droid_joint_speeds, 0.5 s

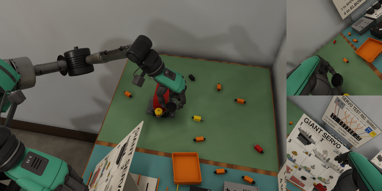R joints 121 38 -54 113 -102 115 -114, 486 -104 1053, 0 0 -100, 100 0 0, 96, tips 15 -12 123, 21 106 124, 4 106 125, -13 107 122, -28 104 102. L joints 85 48 -34 92 54 -92 25, 661 303 910, 0 -1 -100, -100 -2 0, 18, tips 16 -24 124, 15 -68 125, 7 -45 63, -10 -43 56, -22 -42 51. Torso joints 96. Base. Camera 727 -357 1645, -16 67 -72, 98 22 -1

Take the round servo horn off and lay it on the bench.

[-0.01, 0.00, 0.00, 0.01, 0.00, 0.00, 0.00, 0.00, 0.000, 0.000, 0.000, 0.000, 0.000, 0.000, 0.000, 0.000, 0.000, 0.000, 0.000, 0.000, 0.000, 0.000, 0.000, -0.22, -0.10, -0.16, -0.03, -0.19, 0.30, 0.13, 0.98, 0.000, 0.000, 0.000, 0.000, 0.000, 0.000, 0.000, 0.000, 0.000, 0.000, 0.000, 0.000, 0.000, 0.000, 0.000, 0.002, 0.000, 0.000, 0.000]
